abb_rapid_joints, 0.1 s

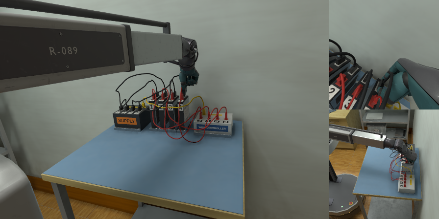R joints 11 88 236 17 -53 -14, 863 -99 175, 0 15 -99, 100 -1 0, 2, tips 14 32 122, 15 64 122, 7 33 71, -8 29 64, -17 31 57. Torso joints 700. Base. Camera 3 -329 386, 88 35 -31, 34 -94 -9
MoveAbsJ [11.5,87.6,236.4,16.9,-53.0,-14.2], vmax, fine, tool0;
g_MoveTo 1.5;
Set_thumb [14.1,31.8,121.9];
Set_index [15.5,63.8,122.4];
Set_middle [6.9,32.7,70.6];
Set_ring [-8.0,29.0,64.4];
Set_little [-17.1,30.9,56.8];
Set_torso [700.2];
Set_base [0.0,0.0,0.0];

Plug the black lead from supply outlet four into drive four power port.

MoveAbsJ [10.7,87.8,240.2,13.7,-54.0,-12.8], vmax, fine, tool0;
g_MoveTo 0.0;
Set_thumb [19.1,63.9,106.3];
Set_index [21.4,32.0,109.9];
Set_middle [6.9,32.2,69.1];
Set_ring [-8.1,28.8,62.0];
Set_little [-16.6,31.0,56.2];
Set_base [-0.1,0.0,0.0];
